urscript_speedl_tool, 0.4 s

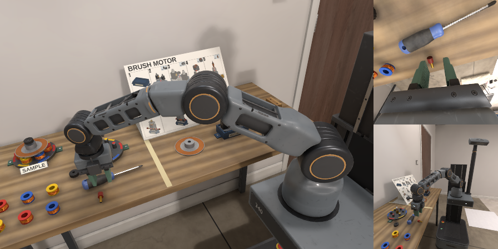R -293 566 583, 2 100 3, 96 -3 26, 33. Base. Camera 634, -3 56 83, 100 6 0

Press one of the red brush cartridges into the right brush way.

speedl(in_tool([-0.009, -0.031, 0.009, 0.03, -0.05, -0.06]), a=5)
rq_move(165)
set_base([0.000, 0.000, 0.000])
